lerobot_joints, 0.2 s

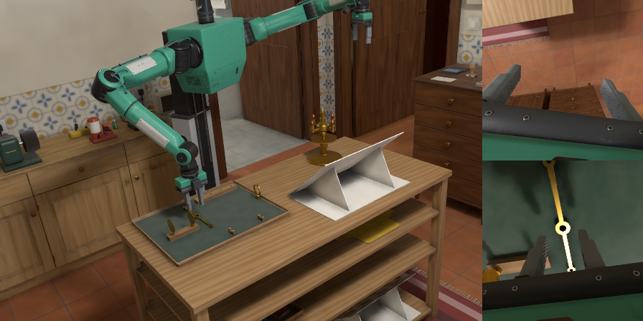R joints 76 90 -118 102 -101 48 -143, 362 -590 65, 1 1 -100, 35 94 1, 42. L joints 107 57 -91 85 -82 104 -101, 624 417 484, 0 0 -100, -77 64 1, 110. Torso joints 753. Base. Camera 1443 -1738 902, -54 74 -40, 83 55 -10
{"right_j1.pos": 76.2, "right_j2.pos": 90.0, "right_j3.pos": -118.3, "right_j4.pos": 102.4, "right_j5.pos": -100.9, "right_j6.pos": 48.3, "right_j7.pos": -143.2, "right_grip.pos": 38, "left_j1.pos": 106.7, "left_j2.pos": 56.7, "left_j3.pos": -90.7, "left_j4.pos": 84.5, "left_j5.pos": -82.1, "left_j6.pos": 104.2, "left_j7.pos": -101.2, "left_grip.pos": 100, "t1.pos": 753.5, "forward.pos": 0.0, "left.pos": 0.0, "turn_left.pos": 0.0}

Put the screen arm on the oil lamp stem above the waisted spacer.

{"right_j1.pos": 75.8, "right_j2.pos": 89.7, "right_j3.pos": -118.5, "right_j4.pos": 102.2, "right_j5.pos": -101.4, "right_j6.pos": 47.5, "right_j7.pos": -142.7, "right_grip.pos": 38, "left_j1.pos": 106.7, "left_j2.pos": 56.7, "left_j3.pos": -90.7, "left_j4.pos": 84.7, "left_j5.pos": -82.0, "left_j6.pos": 104.2, "left_j7.pos": -101.1, "left_grip.pos": 100, "t1.pos": 753.5, "forward.pos": 0.0, "left.pos": 0.1, "turn_left.pos": 0.0}
